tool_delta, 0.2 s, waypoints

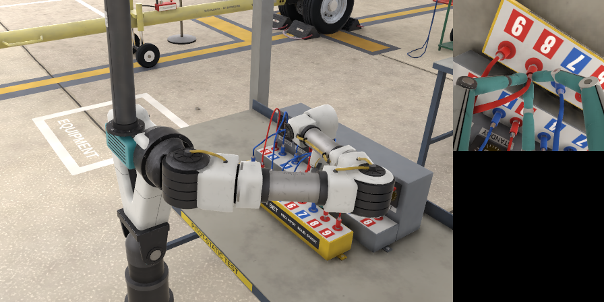R 320 893 1254, 17 99 1, -54 8 84, 5, tips 0 -8 199, 11 6 199, -5 3 200. Base. Camera 1020, 0 49 87, 100 -1 0

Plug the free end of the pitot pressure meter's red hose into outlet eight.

R500500500500500500509t500518493i476486490m523487488 B500500500
